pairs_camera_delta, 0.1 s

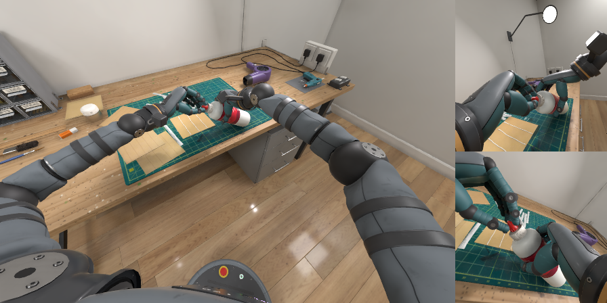R -29 -142 598, -36 47 80, -35 -87 36, 50, tips 15 13 124, 20 78 125, 4 79 125, -12 81 122, -28 78 109. L -86 -153 531, 69 7 72, -13 99 3, 4, tips 15 -36 124, 21 -57 126, 4 -53 125, -12 -49 122, -28 -52 110. Camera 1211, 0 -64 -77

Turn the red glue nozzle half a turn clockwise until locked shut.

R: position x=+0 y=+0 z=+0 rotation rx=+0.0 ry=-0.1 rz=-0.1 grip=-15 thumb thumb_x=-1 thumb_y=+23 thumb_z=-4 index index_x=+0 index_y=-12 index_z=-2 middle middle_x=+0 middle_y=-7 middle_z=-1 ring ring_x=+0 ring_y=-4 ring_z=-1 little little_x=+1 little_y=-2 little_z=+0 | L: position x=+2 y=+0 z=+0 rotation rx=+2.4 ry=+0.5 rz=+2.9 grip=-4 thumb thumb_x=+1 thumb_y=-11 thumb_z=-4 index index_x=+0 index_y=+9 index_z=-3 middle middle_x=+0 middle_y=+1 middle_z=+0 ring ring_x=+0 ring_y=+0 ring_z=+0 little little_x=+0 little_y=-1 little_z=+0
